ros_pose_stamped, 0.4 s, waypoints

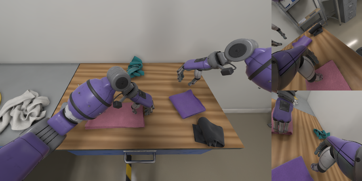R 539 -242 928, 1 1 -100, 63 77 1, 31, tips 15 24 124, 21 70 125, 4 70 125, -12 71 122. L 416 -26 845, -1 11 -99, -2 99 11, 36, tips 15 -21 125, 21 -72 125, 4 -73 125, -12 -73 122. Base. Head 0 50. Camera 166 0 1301, 64 0 -77, 0 -100 0
right_pose: {position: {x: 0.5388, y: -0.2419, z: 0.9280}, orientation: {x: 0.337, y: 0.942, z: 0.003, w: 0.002}}
right_gripper: {position: 0.0314}
right_thumb: {thumb_x: 0.0151, thumb_y: 0.0237, thumb_z: 0.1242}
right_index: {index_x: 0.0210, index_y: 0.0701, index_z: 0.1252}
right_middle: {middle_x: 0.0039, middle_y: 0.0700, middle_z: 0.1249}
right_ring: {ring_x: -0.0123, ring_y: 0.0708, ring_z: 0.1219}
left_pose: {position: {x: 0.4159, y: -0.0256, z: 0.8451}, orientation: {x: 0.010, y: -0.998, z: -0.054, w: 0.003}}
left_gripper: {position: 0.0363}
left_thumb: {thumb_x: 0.0148, thumb_y: -0.0211, thumb_z: 0.1245}
left_index: {index_x: 0.0209, index_y: -0.0720, index_z: 0.1252}
left_middle: {middle_x: 0.0040, middle_y: -0.0728, middle_z: 0.1250}
left_ring: {ring_x: -0.0121, ring_y: -0.0728, ring_z: 0.1219}
base: {forward: 0.0000, left: 0.0000, turn_left: 0.000}
head: {pan: -0.001, tilt: 0.871}

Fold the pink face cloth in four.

right_pose: {position: {x: 0.5385, y: -0.2417, z: 0.9279}, orientation: {x: 0.337, y: 0.942, z: 0.003, w: 0.002}}
right_thumb: {thumb_x: 0.0150, thumb_y: 0.0237, thumb_z: 0.1242}
right_index: {index_x: 0.0209, index_y: 0.0703, index_z: 0.1249}
right_ring: {ring_x: -0.0125, ring_y: 0.0713, ring_z: 0.1221}
left_pose: {position: {x: 0.4157, y: -0.0263, z: 0.8166}, orientation: {x: 0.010, y: -0.999, z: -0.054, w: 0.001}}
left_gripper: {position: 0.0365}
left_thumb: {thumb_x: 0.0150, thumb_y: -0.0211, thumb_z: 0.1242}
left_index: {index_x: 0.0209, index_y: -0.0729, index_z: 0.1259}
left_middle: {middle_x: 0.0040, middle_y: -0.0728, middle_z: 0.1249}
left_ring: {ring_x: -0.0121, ring_y: -0.0727, ring_z: 0.1219}
head: {pan: -0.002, tilt: 0.868}
